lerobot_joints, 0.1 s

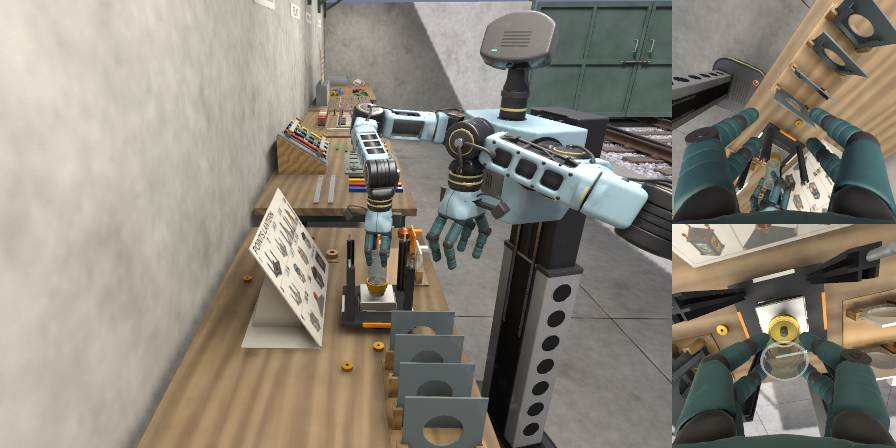R joints 98 11 -104 98 -84 77 21, 395 31 163, -1 0 -100, -44 -90 1, 29, tips 19 -22 131, 19 23 131, -19 23 131, -19 -22 130. L joints 91 84 -69 135 106 -105 -105, 325 294 295, 0 0 -100, 92 38 -1, 52, tips 19 34 131, 19 -34 131, -19 -34 131, -19 34 131. Torso joints 737. Base. Camera 715 980 676, -20 -90 -39, -98 22 0
{"right_j1.pos": 97.9, "right_j2.pos": 11.5, "right_j3.pos": -103.6, "right_j4.pos": 98.5, "right_j5.pos": -83.5, "right_j6.pos": 77.2, "right_j7.pos": 21.3, "right_grip.pos": 26, "right_thumb_x.pos": 18.6, "right_thumb_y.pos": -22.0, "right_thumb_z.pos": 130.5, "right_index_x.pos": 18.6, "right_index_y.pos": 23.0, "right_index_z.pos": 130.8, "right_middle_x.pos": -18.6, "right_middle_y.pos": 23.2, "right_middle_z.pos": 130.5, "right_ring_x.pos": -18.6, "right_ring_y.pos": -22.1, "right_ring_z.pos": 130.5, "left_j1.pos": 90.9, "left_j2.pos": 84.5, "left_j3.pos": -69.4, "left_j4.pos": 134.6, "left_j5.pos": 105.7, "left_j6.pos": -105.1, "left_j7.pos": -105.2, "left_grip.pos": 47, "left_thumb_x.pos": 19.0, "left_thumb_y.pos": 34.3, "left_thumb_z.pos": 131.3, "left_index_x.pos": 18.6, "left_index_y.pos": -34.2, "left_index_z.pos": 131.1, "left_middle_x.pos": -18.6, "left_middle_y.pos": -33.8, "left_middle_z.pos": 130.8, "left_ring_x.pos": -18.6, "left_ring_y.pos": 33.9, "left_ring_z.pos": 130.7, "t1.pos": 736.5, "forward.pos": 0.0, "left.pos": 0.0, "turn_left.pos": 0.0}

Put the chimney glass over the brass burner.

{"right_j1.pos": 97.2, "right_j2.pos": 11.2, "right_j3.pos": -104.3, "right_j4.pos": 98.2, "right_j5.pos": -84.3, "right_j6.pos": 76.5, "right_j7.pos": 21.4, "right_grip.pos": 13, "right_thumb_x.pos": 18.1, "right_thumb_y.pos": -13.3, "right_thumb_z.pos": 127.8, "right_index_x.pos": 19.6, "right_index_y.pos": 9.9, "right_index_z.pos": 126.8, "right_middle_x.pos": -17.6, "right_middle_y.pos": 10.1, "right_middle_z.pos": 127.5, "right_ring_x.pos": -17.6, "right_ring_y.pos": -10.2, "right_ring_z.pos": 127.5, "left_j1.pos": 90.9, "left_j2.pos": 84.5, "left_j3.pos": -69.4, "left_j4.pos": 134.6, "left_j5.pos": 105.7, "left_j6.pos": -105.1, "left_j7.pos": -105.2, "left_grip.pos": 47, "left_thumb_x.pos": 19.0, "left_thumb_y.pos": 34.3, "left_thumb_z.pos": 131.3, "left_index_x.pos": 18.6, "left_index_y.pos": -35.0, "left_index_z.pos": 131.2, "left_middle_x.pos": -18.6, "left_middle_y.pos": -34.0, "left_middle_z.pos": 130.8, "left_ring_x.pos": -18.6, "left_ring_y.pos": 34.2, "left_ring_z.pos": 130.7, "t1.pos": 736.5, "forward.pos": 0.0, "left.pos": -0.1, "turn_left.pos": 0.0}
